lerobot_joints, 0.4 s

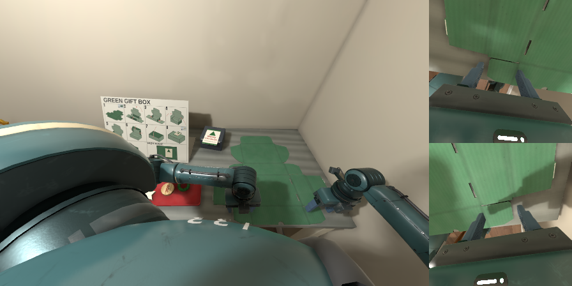R joints 50 28 -63 79 60 -88 7, 492 -152 808, -5 6 -100, 58 -81 -8, 70. L joints 28 31 -62 118 39 -97 104, 319 88 808, 4 -6 -100, 59 -80 7, 70. Torso joints 435. Base. Head 36 45. Camera 95 48 1365, 57 41 -71, 59 -81 0
{"right_j1.pos": 50.2, "right_j2.pos": 27.7, "right_j3.pos": -63.1, "right_j4.pos": 78.7, "right_j5.pos": 59.6, "right_j6.pos": -88.2, "right_j7.pos": 7.3, "right_grip.pos": 64, "left_j1.pos": 28.0, "left_j2.pos": 30.5, "left_j3.pos": -61.9, "left_j4.pos": 117.8, "left_j5.pos": 38.7, "left_j6.pos": -97.4, "left_j7.pos": 104.4, "left_grip.pos": 64, "t1.pos": 434.8, "forward.pos": 0.0, "left.pos": 0.0, "turn_left.pos": 0.0, "pan.pos": 35.8, "tilt.pos": 45.1}

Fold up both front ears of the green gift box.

{"right_j1.pos": 48.8, "right_j2.pos": 26.4, "right_j3.pos": -63.8, "right_j4.pos": 77.4, "right_j5.pos": 58.3, "right_j6.pos": -86.3, "right_j7.pos": 7.5, "right_grip.pos": 64, "left_j1.pos": 27.4, "left_j2.pos": 29.2, "left_j3.pos": -62.7, "left_j4.pos": 114.2, "left_j5.pos": 37.2, "left_j6.pos": -94.6, "left_j7.pos": 103.2, "left_grip.pos": 64, "t1.pos": 434.5, "forward.pos": -0.1, "left.pos": 0.0, "turn_left.pos": 0.0, "pan.pos": 35.8, "tilt.pos": 45.1}
